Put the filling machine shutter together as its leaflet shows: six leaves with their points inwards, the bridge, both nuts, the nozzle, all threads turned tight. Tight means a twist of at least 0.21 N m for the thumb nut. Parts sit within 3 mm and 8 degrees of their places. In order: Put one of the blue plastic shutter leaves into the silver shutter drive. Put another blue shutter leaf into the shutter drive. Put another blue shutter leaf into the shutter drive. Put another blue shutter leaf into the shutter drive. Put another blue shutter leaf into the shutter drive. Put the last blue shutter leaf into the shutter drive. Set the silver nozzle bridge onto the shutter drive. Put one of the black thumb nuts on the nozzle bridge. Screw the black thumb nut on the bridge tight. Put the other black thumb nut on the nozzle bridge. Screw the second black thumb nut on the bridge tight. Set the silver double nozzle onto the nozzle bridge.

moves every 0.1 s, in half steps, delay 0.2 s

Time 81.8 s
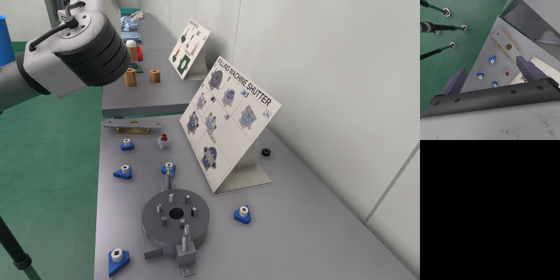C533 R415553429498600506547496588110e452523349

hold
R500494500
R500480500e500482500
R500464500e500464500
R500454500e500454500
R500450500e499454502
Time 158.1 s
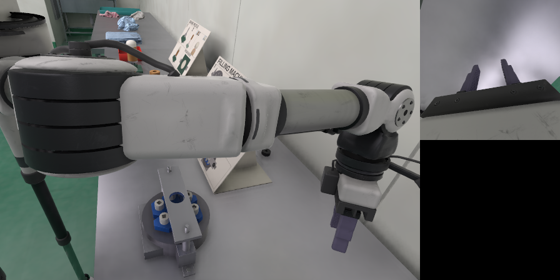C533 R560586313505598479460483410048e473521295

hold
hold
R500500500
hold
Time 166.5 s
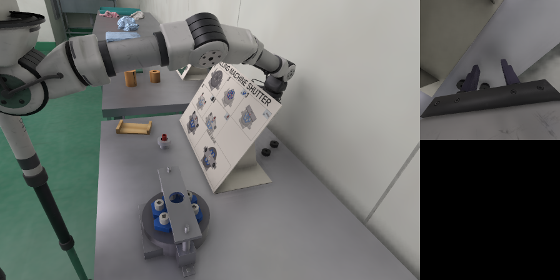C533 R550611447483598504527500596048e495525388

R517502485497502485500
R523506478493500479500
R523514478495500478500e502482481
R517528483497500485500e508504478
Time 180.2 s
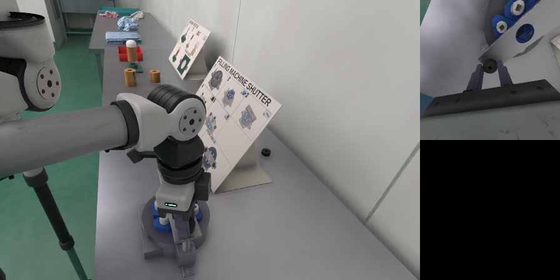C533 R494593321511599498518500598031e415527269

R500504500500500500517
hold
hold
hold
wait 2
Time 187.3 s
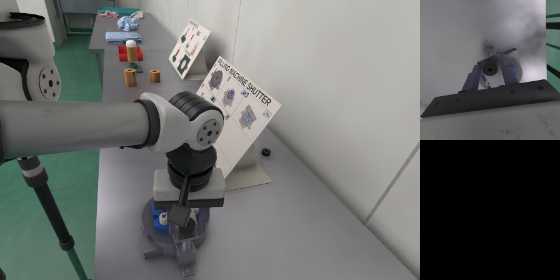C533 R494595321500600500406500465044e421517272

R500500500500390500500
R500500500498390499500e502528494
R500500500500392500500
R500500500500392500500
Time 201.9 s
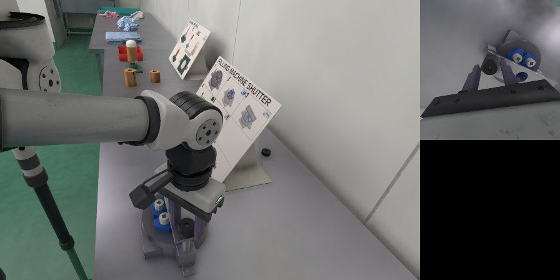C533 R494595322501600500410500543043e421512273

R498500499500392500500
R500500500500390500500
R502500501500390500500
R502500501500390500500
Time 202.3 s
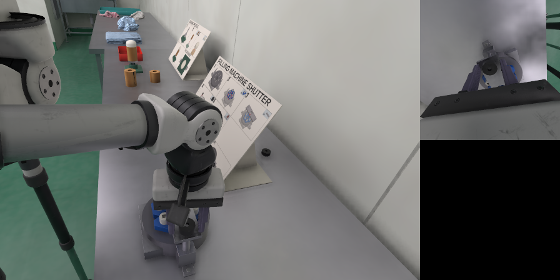C533 R493595321501600500406501465043e420518272

R500500500500390500500
R500502500500392500500
R500500500500392500500
R500500500500390500500
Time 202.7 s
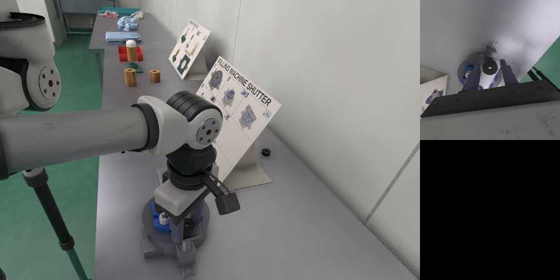C533 R494595321501600500462500408043e420522270

R500500500500390500500
R500500500500392500500
R500500500500392500500e501526496
R500500500502390501500
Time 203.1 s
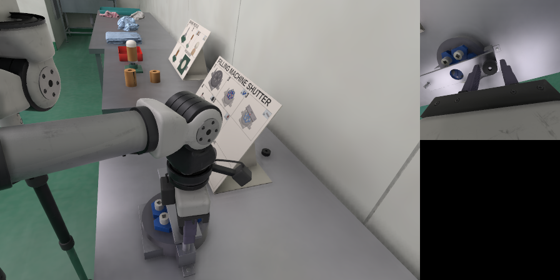C533 R494595321501600500542500409043e420526270

R500500500502390501500
R500500500501392498500
R500500500501392498500
R500500500500390500500
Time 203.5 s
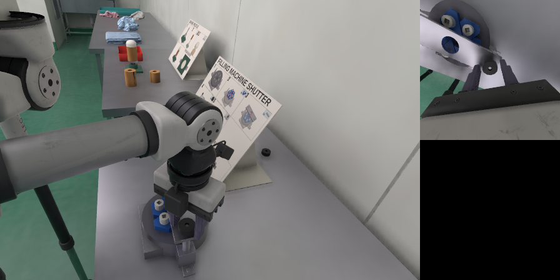C533 R494595321501600501595499469043e420531269

R500500500500390500500
R500502500500390500500
R500500500500392500500
R500500500500392500500
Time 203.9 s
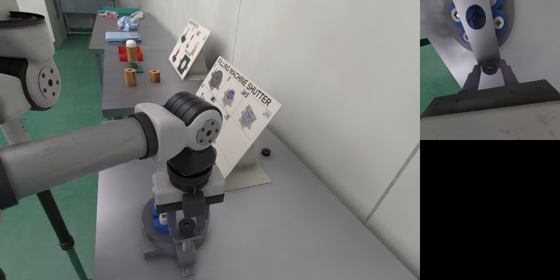C533 R494595321501600501587499549043e420533269

R500500500500390500500
R500500500500390500500
R500500500500392500500
R500500500500392500500
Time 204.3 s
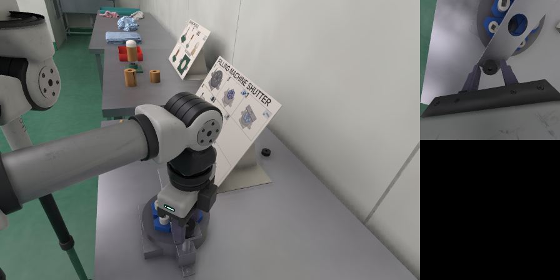C533 R494595321500600501524499597043e420535268

R500500500500398500500
R500500500500436500500
R500500500500478500500
hold
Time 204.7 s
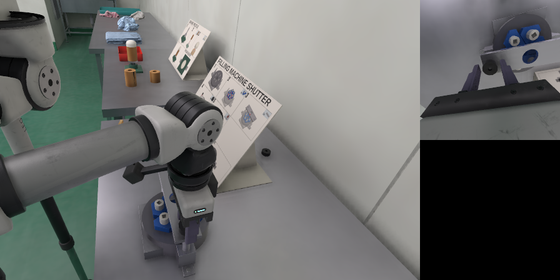C533 R494595321500600501457500590043e420537268

R500500500500500500460
R500500500500500500460
R500500500500500500460
hold
R500500500500500500467
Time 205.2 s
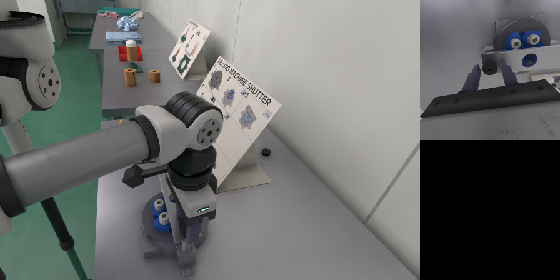C533 R494595321500600501456500590032e420537268

hold
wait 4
R500500500500546500500e500504500
R500500500500592500500
R500500500500608500500
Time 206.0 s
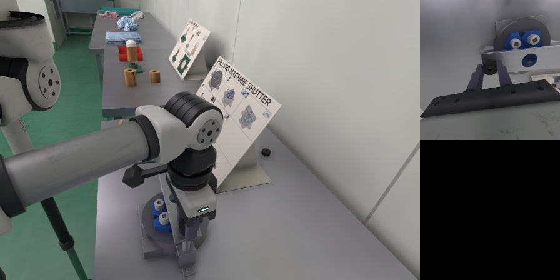C533 R494595321500600501468499595030e420537268

R500500500500608500500
R500500500500610500500
R500500500500610500500
R500500500500608500500
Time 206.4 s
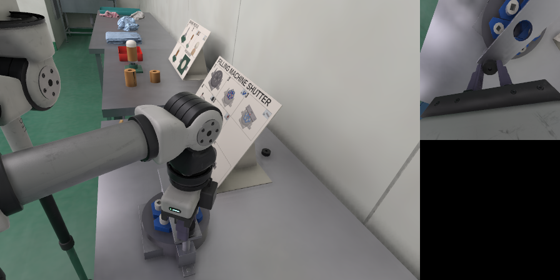C533 R494595321501600501547499588030e420535268

R500500500500608500500e497492500
R500500500499610502500
R500500500499610502500
R500500500500610500500
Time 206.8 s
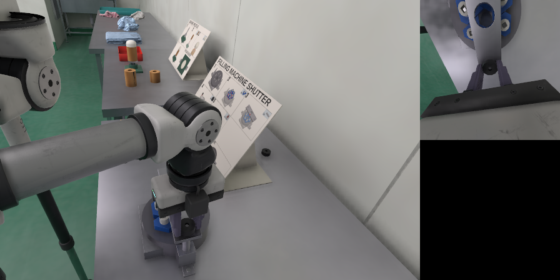C533 R494595321501600501597499525030e420533269

R500500500500610500500
R500500500500608500500e502494501
R500500500500608500500
R500500500500610500500
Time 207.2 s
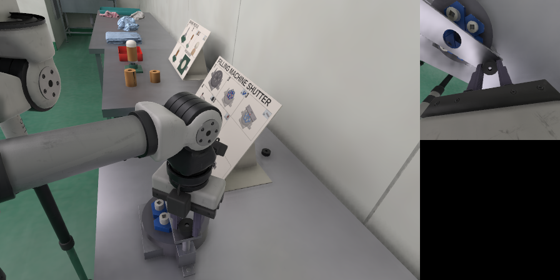C533 R494595321501600501584499446029e420530269

R500500500500610500500
R500500500499610502500
R500500500499610502500
R500500500500610500500
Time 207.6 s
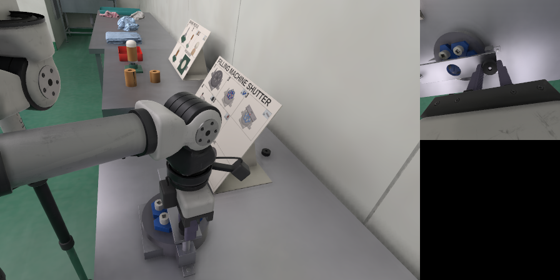C533 R494595321501600500518500402029e420526270

R500500500500608500500
R500500500500608500500
R500500500500610500500e497484503
R500500500500610500500
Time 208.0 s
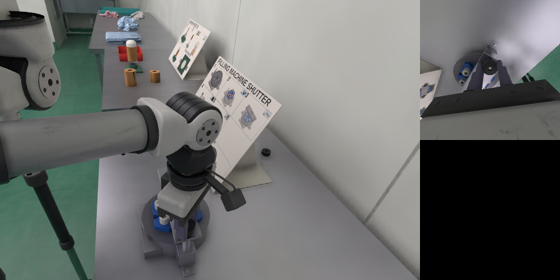C533 R494595321501600500440501420029e420522271

R500500500500610500500
R500500500500608500500
R500500500500608500500e499482504
R500500500500610500500
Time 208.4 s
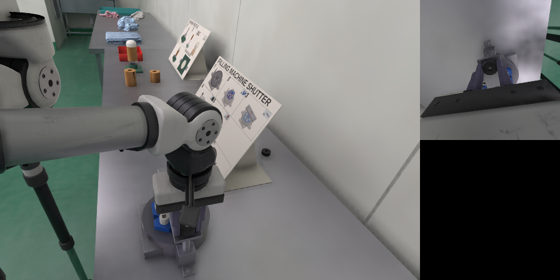C533 R494595321501600500401501489029e420517272

R500500500500602500514
R500500500500564500500
hold
hold
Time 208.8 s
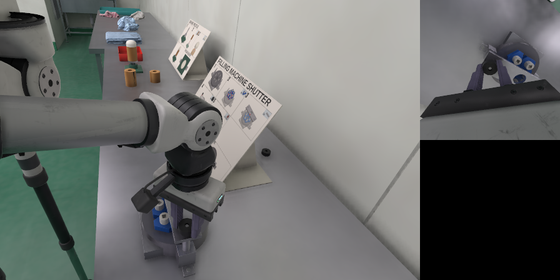C533 R494595321501600500416501554029e421513273

R500500500500500500500
hold
R500500500500492500500
R500500500500458500500
R500500500500420500500
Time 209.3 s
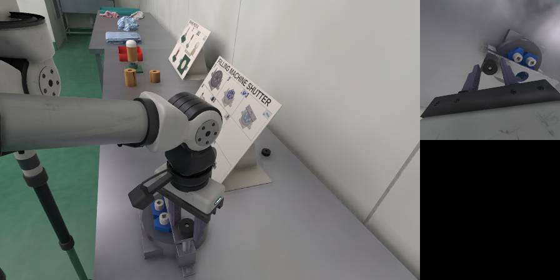C533 R494595321501600500417500555043e421513273

R500500500500400500500
R500500500500398500500e499528492
R500500500500398500500
R500500500500398500500
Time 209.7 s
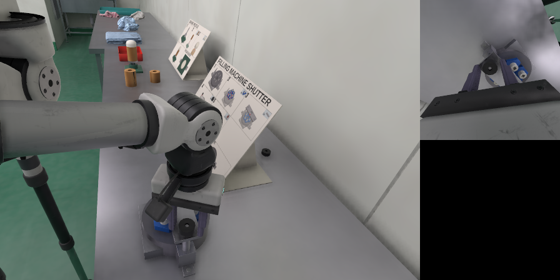C533 R494595321501600500400501499043e420518272

R500500500500398500500
R500500500500398500500
R500500500500398500500
R500500500500398500500
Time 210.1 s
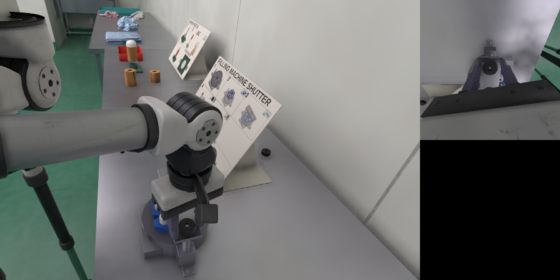C533 R494595321501600500429501430043e420522271

R500500500500398500500
R500500500501396498500
R500500500501396498500
R500500500500398500500
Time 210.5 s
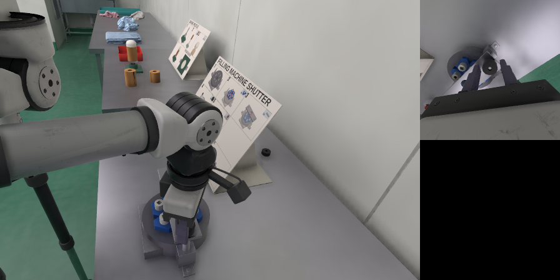C533 R494595321501600500498500400043e420525270

R500500500500398500500
R500500500500398500500
R500500500500398500500e498520496
R500500500500398500500
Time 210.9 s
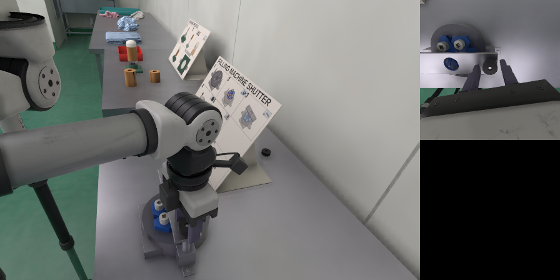C533 R494595321501600501569500427043e420528269

R500500500500398500500
R500500500500406500500
R500500500500440500500
hold
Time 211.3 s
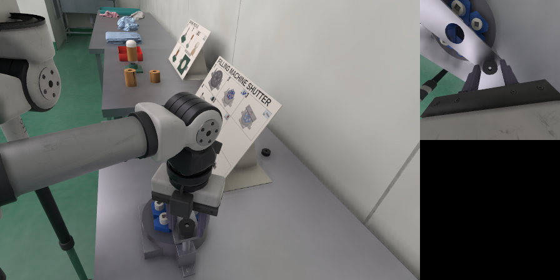C533 R494595321501600501600499495043e420532269

hold
R500500500500500500460
R500500500500500500460
R500500500500500500460
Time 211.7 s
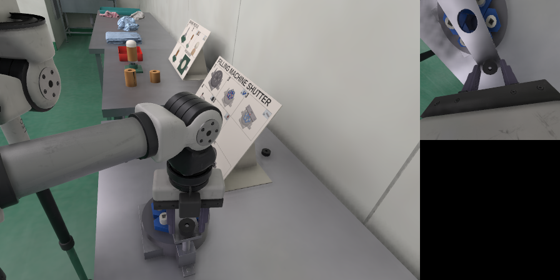C533 R494595321501600501599499513043e420532269

R500500500500500500463
hold
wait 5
R500502500500544500500
R500502500500588500500
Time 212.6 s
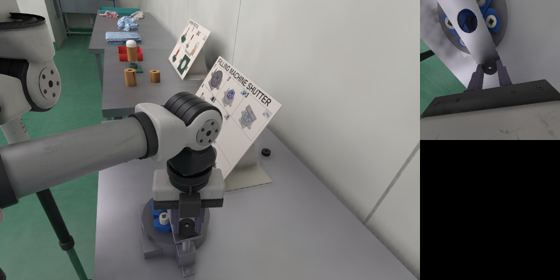C533 R494595321501600501599499513029e420532269

R500502500500602500500
R500502500500602500500
R500502500500604500500e502494501
R500502500500604500500
